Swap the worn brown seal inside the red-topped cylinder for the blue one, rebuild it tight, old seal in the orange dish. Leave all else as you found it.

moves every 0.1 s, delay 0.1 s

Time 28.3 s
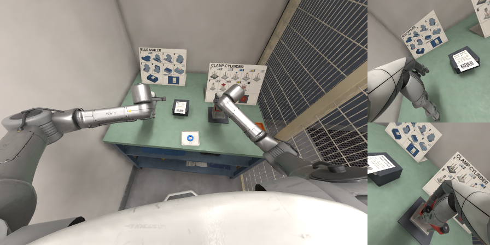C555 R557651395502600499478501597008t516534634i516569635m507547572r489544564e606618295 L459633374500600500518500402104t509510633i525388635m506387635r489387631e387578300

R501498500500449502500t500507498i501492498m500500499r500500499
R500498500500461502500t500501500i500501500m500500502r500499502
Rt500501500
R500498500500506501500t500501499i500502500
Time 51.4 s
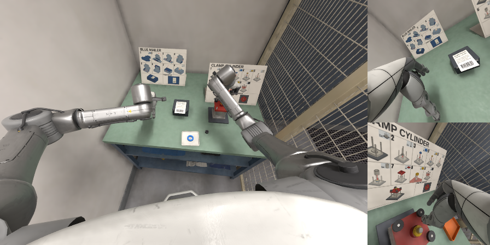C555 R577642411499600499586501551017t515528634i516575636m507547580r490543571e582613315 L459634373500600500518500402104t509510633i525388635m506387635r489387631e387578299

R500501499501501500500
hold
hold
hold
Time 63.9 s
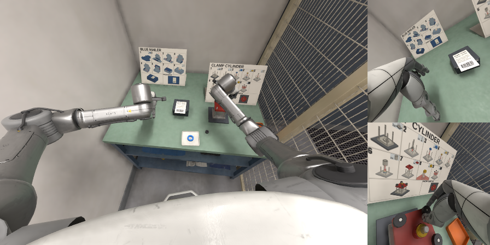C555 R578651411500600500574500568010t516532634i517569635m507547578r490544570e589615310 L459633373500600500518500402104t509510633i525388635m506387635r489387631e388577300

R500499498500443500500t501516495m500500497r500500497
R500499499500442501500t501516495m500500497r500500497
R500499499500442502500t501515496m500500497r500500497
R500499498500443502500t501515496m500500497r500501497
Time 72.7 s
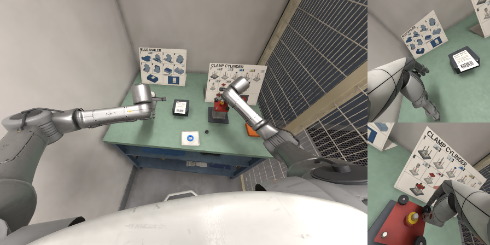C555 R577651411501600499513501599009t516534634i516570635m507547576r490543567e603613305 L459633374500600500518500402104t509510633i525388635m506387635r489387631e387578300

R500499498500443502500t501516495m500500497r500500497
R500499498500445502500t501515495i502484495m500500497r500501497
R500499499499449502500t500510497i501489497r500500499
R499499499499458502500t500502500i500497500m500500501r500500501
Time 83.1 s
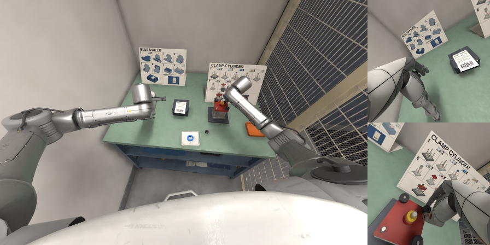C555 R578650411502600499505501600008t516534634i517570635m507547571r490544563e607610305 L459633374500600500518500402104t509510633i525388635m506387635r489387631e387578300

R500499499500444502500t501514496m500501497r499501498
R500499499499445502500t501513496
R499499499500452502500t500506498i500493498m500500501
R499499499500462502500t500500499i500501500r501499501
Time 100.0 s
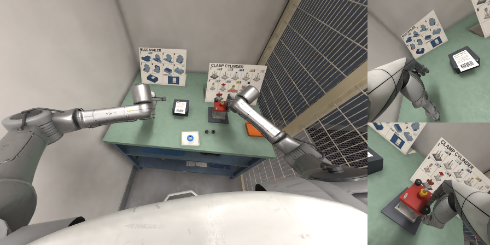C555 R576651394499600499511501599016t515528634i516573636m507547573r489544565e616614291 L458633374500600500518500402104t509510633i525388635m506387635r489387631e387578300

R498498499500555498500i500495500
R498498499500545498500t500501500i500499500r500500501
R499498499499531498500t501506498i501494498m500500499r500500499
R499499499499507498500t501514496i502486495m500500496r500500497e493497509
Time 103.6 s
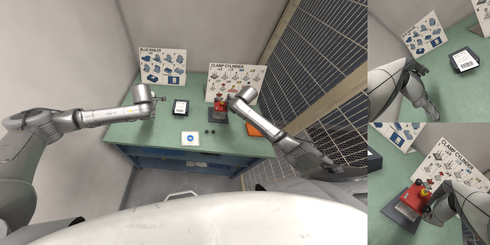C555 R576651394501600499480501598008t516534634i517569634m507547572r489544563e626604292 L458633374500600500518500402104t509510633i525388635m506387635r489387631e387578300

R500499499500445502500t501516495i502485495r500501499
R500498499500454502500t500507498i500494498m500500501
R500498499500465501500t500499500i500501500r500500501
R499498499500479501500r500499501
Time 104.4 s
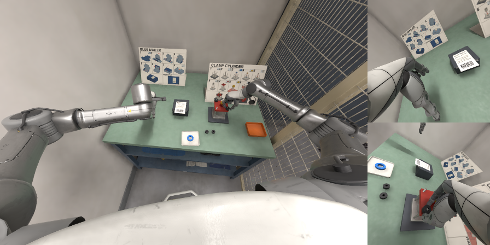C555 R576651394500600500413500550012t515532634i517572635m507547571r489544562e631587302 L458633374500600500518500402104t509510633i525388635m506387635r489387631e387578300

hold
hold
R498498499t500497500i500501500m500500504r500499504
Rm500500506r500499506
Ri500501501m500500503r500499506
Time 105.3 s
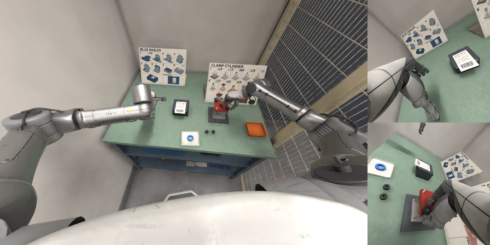C555 R576651394500600499414500550016t515528634i517574636m507547577r489543571e630587302 L458633374500600500518500402104t509510633i525388635m506387635r489387631e387578300

R499499498500528500500m499500502e499520484
R499499498500542500500m500500502e490539476
R498499498500553499500
R498499499501557499500
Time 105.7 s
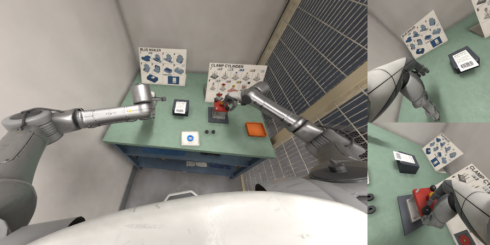C555 R576651394500600498446501584017t515527635i517574636m507546579r489543571e630595296 L458633374500600500518500402104t509510633i525388635m506387635r489387631e387578300

R498499499502558499500
R499499500501558498500
R499499500501558498500t501504500i500496500
R499499499500557498500t501506500i500494500
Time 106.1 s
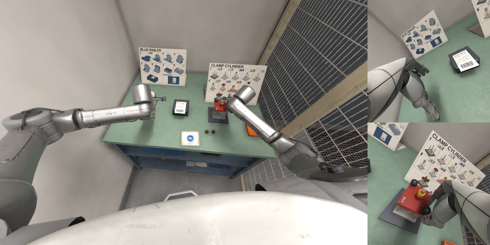C555 R576651394498600499527501596017t515527635i517574636m507546580r489543571e615614292 L458633374500600500518500402104t509510633i525388635m506387635r489387631e387578300

R499499498500553498500t501506500i500494500
R498498499500543498500t500503499i500496499
R498499499500525498500t501510497i501491497m500500498r500501498
R499499498499499498500t501516495i502484494m500500496r500500497
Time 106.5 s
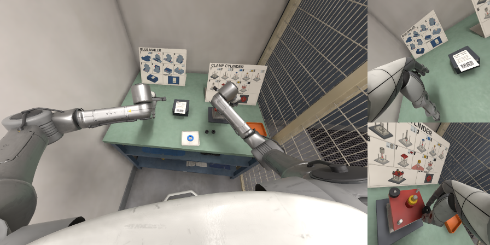C555 R576651394498600501582501558011t515532634i517570636m507547580r489543571e593622299 L459634374500600500518500402104t509510633i525388635m506387635r489387631e388578300

R500499498499476499500t501514496r500500497e525495492
R501499498500458499500t501514496i503483495m500500497r500500497
R501498497500447500500t501515496i503483495m500500497r500500497
R500498497500443501500t501515496m500500497r500500497e556474482
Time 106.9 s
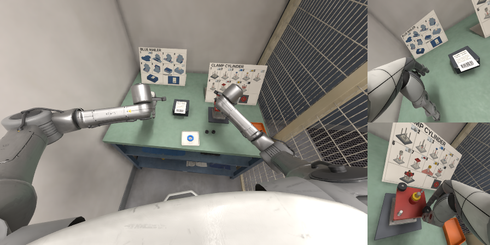C555 R576651394501600499544500590009t516533634i517569635m507547574r489544566e606619294 L459633374500600500518500402104t509510633i525388635m506387635r489387631e387578300

R500499498500442501500t501515495m500500497r500501497
R500499498500442501500t501515495m500500497r500501497
R500499498500443502500t501515495m500500497r500501497
R501499499500444502500t501515496m500500497
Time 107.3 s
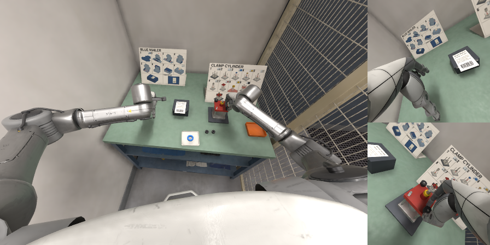C555 R576651394502600499472501596008t516533634i517569635m507547571r489545563e622607292 L458633374500600500518500402104t509510633i525388635m506387635r489387631e387578300

R502499499500448502500t500510498i501489497m500500499e516457524
R502498500500458502500t500503499i500498499m500500501r500500501
R501498500500474502500t500500499i500501500m500500502
R500498500500498501500t500500499i500501500
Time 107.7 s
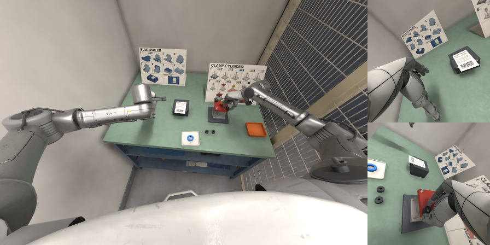C555 R576651394501600500418501557010t515531634i517569635m507547570r489545562e631590300 L459634374500600500518500402104t509510633i525388635m506387635r489387631e387578300

R500499500500521500500i500501500e499514489
R499499499500541500500t500500501i500501500e491535478
R498498498500552500500t499498500i500503500
R498498498501557500500e467551483
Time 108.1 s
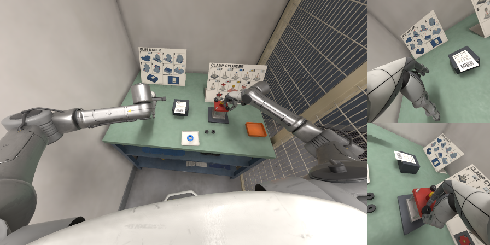C555 R576651394500600499445501584013t515530634i517571635m507547571r489545562e630595295 L458633374500600500518500402104t509510633i525388635m506387635r489387631e387578300

R498498499502558499500
R499500500501557498500t500499500m500500504r500499504
R499499500500557498500t500501501i499498500m499500509r500499509
R499499499500558498500t500503501i499495500r500499508
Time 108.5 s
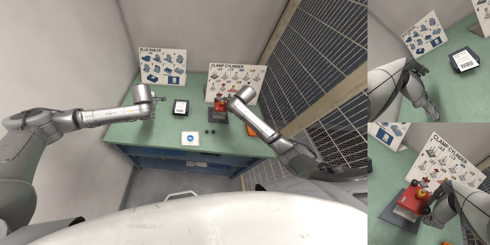C555 R576651394499600499525501597015t515528634i517573635m507547574r489544565e614615291 L458633374500600500518500402104t509510633i525388635m506387635r489387631e387578300

R498499499500554498500t501504500i500495500e443515527
R497499499500543498500t500502500i500495500
R498499499500527498500t501505499i501495499r500500499
R499499498499502498500t501512497i502489496m500500497r500500497
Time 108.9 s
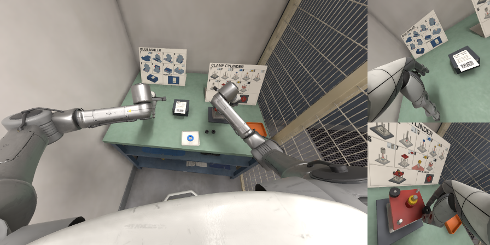C555 R576650394499600501581501558011t515531634i516570636m506547580r489543571e593622298 L459633374500600500518500402104t509510633i525388635m506387635r489387631e388578300

R500499498499478499500t502517495i503483494r500500497
R501499498500459499500t501515495m500500496r500500497e542491483
R500498498500448500500t501516496i502483495m500500497r500500497
R500499498500443501500t501516496m500500497r500500497
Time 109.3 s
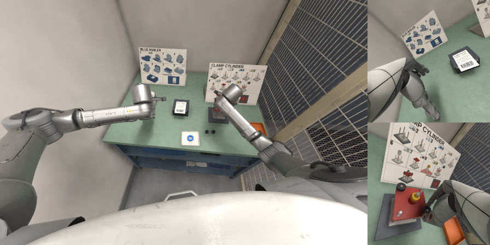C555 R576651394501600500554500584009t516533634i517569635m507547576r489544568e599621296 L459633374500600500518500402104t509510633i525388635m506387635r489387631e387578300

R500499498500442501500t501516496m500500497r500500497
R500499498500442501500t501516495m500500497r500501497
R500499498500443502500t501516495m500500497r500501497
R500499499499442502500t501516495m500500497r500501497
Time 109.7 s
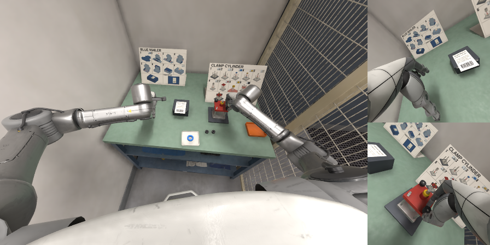C555 R576651394502600499474501597009t516533634i516569635m507547572r489544563e621609291 L458633374500600500518500402104t509510633i525388635m506387635r489387631e387578300

R501499499500446502500t501510497i502489497m500500499r500500499
R501499499500457502500t500503499i500497499m500500501r500500501
R500498499500474502500t500500501i500501500m500500502
R500498499500498501500t500499500
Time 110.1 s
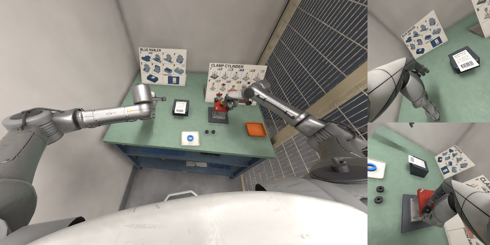C555 R576651394501600500418501558010t515532634i516569635m507547571r489545562e631591299 L459634374500600500518500402104t509510633i525388635m506387635r489387631e387578300

R500499499500521500500i500501500
R499499498500539500500t500500499i500501500
R498498498500550501500t500497500i500503500e485539480
R497498499501555500500i500503500
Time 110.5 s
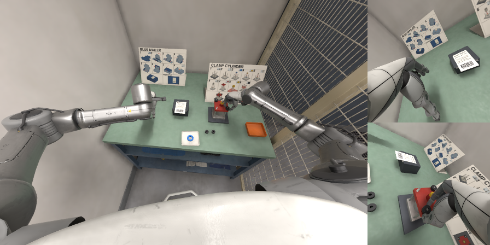C555 R576651393500600499444501583013t515531634i516572636m507547572r489545563e631593296 L458633374500600500518500402104t509510633i525388635m506387635r489387631e387578300

R498499500501557499500
R498499501501558499500t500498500i500501500m500500502r500499504
R498499500501558499500t501502500i500497500m500500508r500499508
R499498500501558498500t501505500i500494500
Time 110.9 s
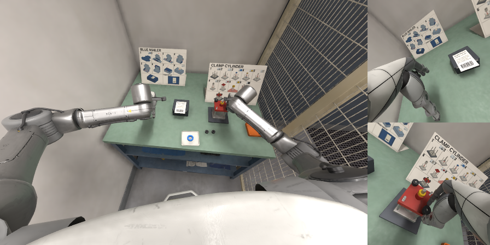C555 R576651394498600499523501597017t515528634i516575636m507547573r489544566e617612292 L458633374500600500518500402104t509510633i525388635m506387635r489387631e387578300

R498499499500555498500i500494500r500500504e442517528
R498499499499544498500t500499500
R498498499499529498500t500504499i500495498
R499499499499504498500t501512497i502488496m500500497r500500497
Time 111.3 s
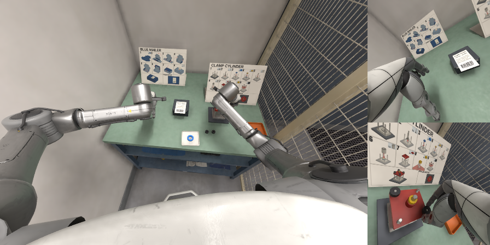C555 R576650394498600500581501559012t515530634i516570636m507547580r489544571e596621299 L459633374500600500518500402104t509510633i525388635m506387635r489387631e388578300

R499499498500480498500t502517495i503483494
R500498498500461499500t501515496m500500496r500500497
R500498498500449500500t501515496i502483495m500500497r500500497e552483480
R500499498500444501500t501515496m500500497r500500497
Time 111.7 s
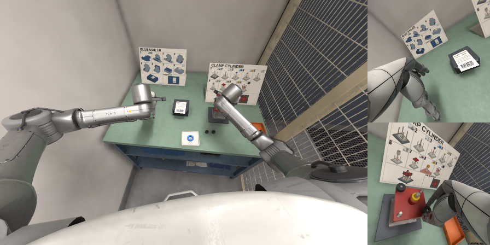C555 R576651394501600500547500588009t516533634i517569635m507547575r489544567e607618295 L459633374500600500518500402104t509510633i525388635m506387635r489387631e387578300

R500499498500442501500t501515496m500500497r500500497
R500499498500442501500t501515496m500500497r500501497
R500499498500443501500t501515496m500500497r500501497
R501499498500444502500t501515496m500500497r500501497
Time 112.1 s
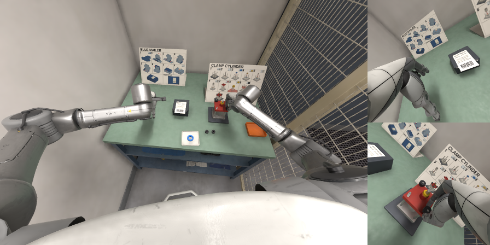C555 R576651394502600499476501597009t516533634i516568635m507547572r489544563e622607292 L459633374500600500518500402104t509510633i525388635m506387635r489387631e387578300

R502499499499447502500t501511497i502488497
R501499500500456502500t500504499i500496499m500500501r500500501
R501498500500467502500t500499500i500501500m500500502
R500498500500482501500
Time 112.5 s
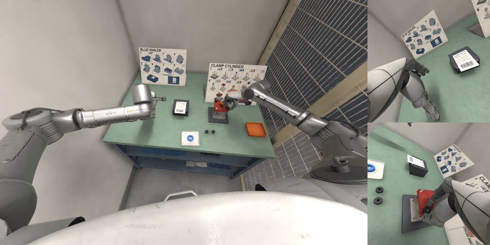C555 R576651394501600500419500559010t515532634i516569635m507547571r489545562e632589300 L459633374500600500518500402104t509510633i525388635m506387635r489387631e387578300

hold
Rt500500499i500501500
Rt500498500i500503500
Rt500497500
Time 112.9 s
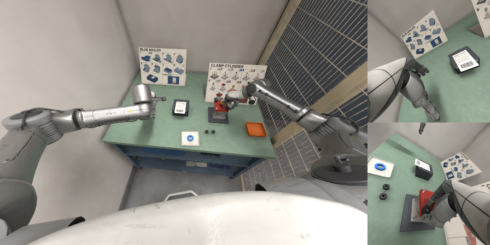C555 R576651393500600500413500550013t515530634i516571636m507547572r489545563e631587302 L458633374500600500518500402104t509510633i525388635m506387635r489387631e387578300

R499498499500502500500
R499499499500511500500m500499503r500499504
R499499499500524500500i500501500m500500506r500499506e500515487
R499499498500539500500r500499506e493536477
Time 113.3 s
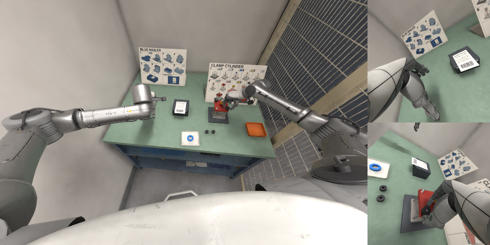C555 R576651394500600500420501559016t515528634i517574636m507547574r489544565e631587301 L458634374500600500518500402104t509510633i525388635m506387635r489387631e387578300

R499499498500550500500m499500505r500500504
R498499498501556499500m499500502e471552481
R498499500501557499500m500500502r500500501
R498499500501558499500
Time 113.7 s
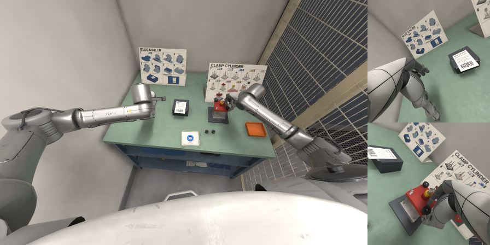C555 R576650394499600499479501598017t515528634i517574636m506547579r489544571e626603292 L458633374500600500518500402104t509510633i525388635m506387635r489387631e387578300

R499499500501558498500t500501500i499498500r500500501
R499499499501557498500t501504501i500495500
R498499499500555498500i500494500
R497499498499546498500t501504500i501494500e450508527
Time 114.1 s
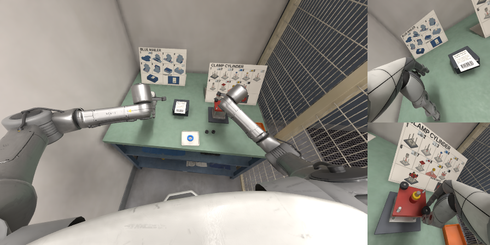C555 R577650394498600500559501581013t515529635i516571636m507547580r489544572e605619294 L459633374500600500518500402104t509510633i525388635m506387635r489387631e387578300

R498499498499531498500t500503499i500497499r500500499
R499499499499507498500t501508497i501491497m500500498r500500497
R500499498499483498500t501514496i502485495m500500496
R500499498500462499500t501515496i502484495r500500497
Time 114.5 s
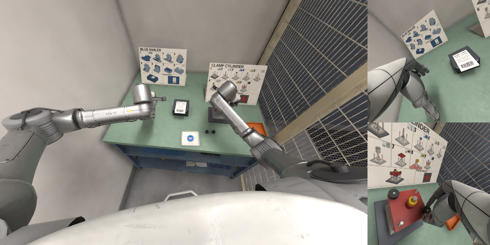C555 R576650393499600500580501560010t516532634i516569635m507547579r489544569e592622300 L459633373500600500518500402104t509510633i525388635m506387635r489387631e388578299

R500499498500449500500t501516496i502483495m500500497r500500497e551485479
R500499498500444500500t501516496m500500497r500500497
R500499498500443501500t501516495m500500497r500500497
R500499498500442502500t501516495m500500497r500501497
